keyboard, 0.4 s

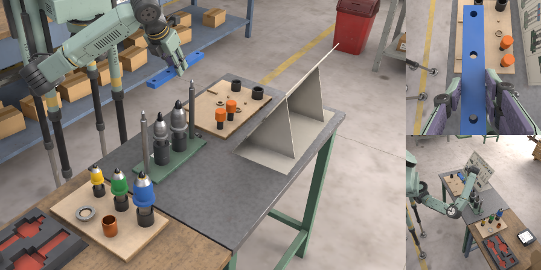R -72 582 1163, 28 87 40, 82 0 -57, 31. Base. Camera 1633, 1 59 81, 100 -2 0

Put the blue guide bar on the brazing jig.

> a14 r12 s87 k1 j1 x31
